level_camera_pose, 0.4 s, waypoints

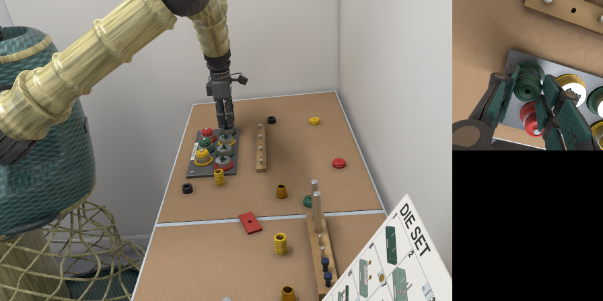R -79 613 1299, -1 100 0, -5 0 -100, 34. Base. Camera 676, -6 49 87, 99 13 0
R480653575499600500495500400034 B500500500

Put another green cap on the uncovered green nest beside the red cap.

R480656575499600500495500400029
